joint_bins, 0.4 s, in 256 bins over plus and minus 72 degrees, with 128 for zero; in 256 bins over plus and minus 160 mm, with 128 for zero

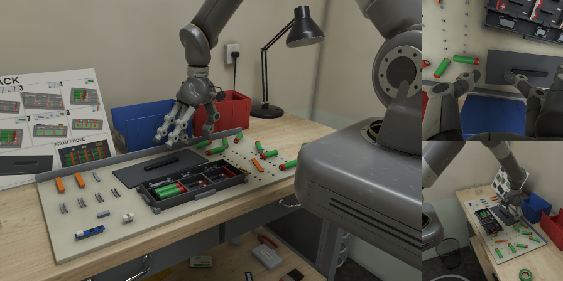R joints 17 40 20 102 -28 47 -94, 612 -6 89, 0 4 -100, -4 100 3, 48, tips 0 -37 176, 30 123 158, 0 35 178, -30 119 162. Torso joints 835. Base. Camera -79 515 436, 71 -59 -39, -64 -77 1

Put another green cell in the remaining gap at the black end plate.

128 128 128 128 128 128 128 94 128 124 128 128 128 128 128 133 128 128 127 130 128 128 128 128
